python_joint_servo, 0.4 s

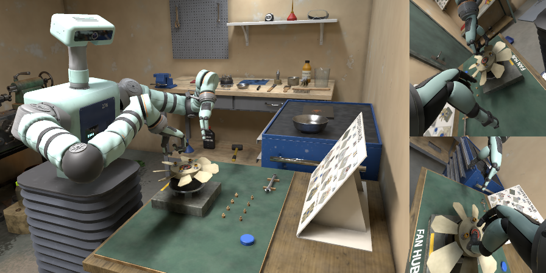R joints 79 44 -56 128 89 -96 81, 397 1 171, 1 0 -100, 71 71 1, 10, tips 14 23 91, 15 55 92, 5 36 62. L joints 50 56 -16 118 123 -106 23, 432 171 194, 0 0 -100, -34 94 0, 61, tips 12 10 103, 13 -89 104, 5 -37 62. Torso joints 245. Base. Camera 885 -912 583, -37 87 -32, 93 37 -4
right.servo_j([1.375, 0.771, -0.984, 2.237, 1.547, -1.668, 1.419])
right.gripper.move(0.010)
right.move_thumb(0.014, 0.023, 0.091)
right.move_index(0.015, 0.055, 0.092)
right.move_middle(0.005, 0.036, 0.062)
left.servo_j([0.868, 0.975, -0.281, 2.067, 2.147, -1.847, 0.397])
left.gripper.move(0.061)
left.move_thumb(0.012, 0.010, 0.103)
left.move_index(0.013, -0.089, 0.104)
left.move_middle(0.005, -0.037, 0.062)
torso.move(0.245)
base.move(0.000, 0.000, 0.000)

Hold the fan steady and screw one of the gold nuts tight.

right.servo_j([1.333, 0.784, -0.936, 2.210, 1.585, -1.605, 1.219])
right.gripper.move(0.007)
right.move_thumb(0.014, 0.025, 0.090)
right.move_index(0.015, 0.053, 0.092)
left.servo_j([0.895, 0.968, -0.317, 2.039, 2.133, -1.822, 0.489])
left.gripper.move(0.040)
left.move_thumb(0.012, -0.005, 0.105)
left.move_index(0.013, -0.074, 0.106)
